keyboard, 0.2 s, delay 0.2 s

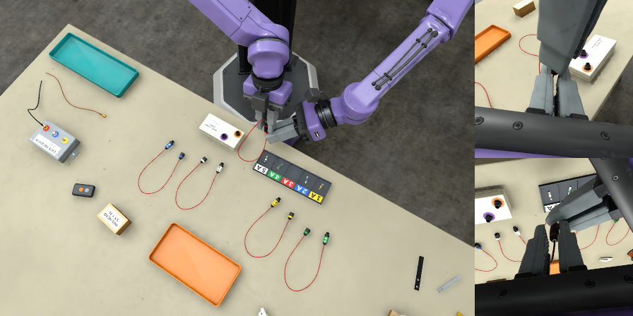R 23 806 387, -1 94 -34, 89 -15 -43, 16. L 34 841 374, -91 38 -18, -4 34 94, 9. Camera 955, -5 93 35, 100 6 0

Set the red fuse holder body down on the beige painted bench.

R> a1 f1 q21 j8 L> x9
